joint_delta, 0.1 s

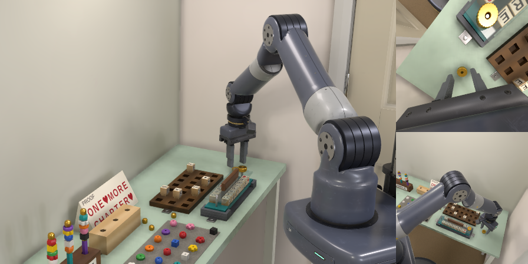R joints 93 65 62 0 53 -18, 31 -567 37, 0 0 -100, 97 26 0, 42. Torso joints 532. Base. Camera 940 1095 836, -40 -85 -35, -91 42 2

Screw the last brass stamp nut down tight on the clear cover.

R500520496500483500500 B500500500
